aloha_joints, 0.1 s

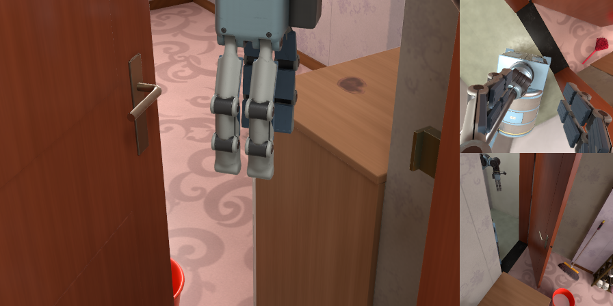R joints 25 -22 42 2 89 -24, 460 -86 1354, 2 2 -100, -2 -100 -2, 76. Camera 341 447 1655, 23 -83 -51, -97 -25 -2
[0.441, -0.380, 0.741, 0.033, 1.550, -0.418, 0.63]

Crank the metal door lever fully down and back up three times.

[0.611, -0.378, 0.795, 0.128, 1.533, -0.520, 0.60]
